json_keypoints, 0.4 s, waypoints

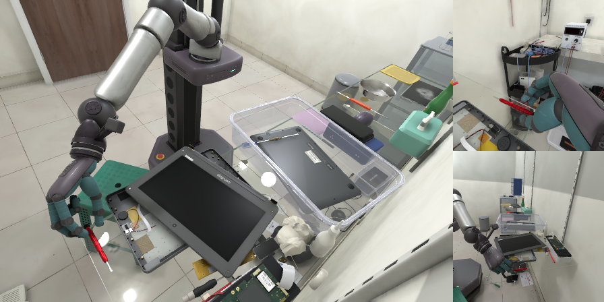R 551 -667 26, 66 -4 -75, 20 -95 23, 22, tips 11 26 125, 24 62 126, 7 63 126, -10 41 66, -21 39 59. Camera 878 -664 503, -48 53 -70, 65 75 12
{"arm": {"points": [471.8, -662.2, 116.5, 546.7, -647.6, 21.6, 555.1, -687.2, 31.2], "thumb": [10.5, 26.0, 125.3], "index": [23.6, 62.2, 125.5], "middle": [6.6, 63.0, 125.7], "ring": [-9.7, 40.6, 66.2], "little": [-21.1, 39.1, 59.5]}}

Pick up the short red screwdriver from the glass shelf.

{"arm": {"points": [521.4, -668.8, 155.9, 563.4, -652.1, 43.2, 561.5, -689.0, 43.0], "thumb": [14.5, 31.0, 124.4], "index": [23.6, 62.4, 125.6], "middle": [6.6, 63.0, 125.8], "ring": [-9.7, 40.6, 66.3], "little": [-21.7, 39.1, 58.9]}}
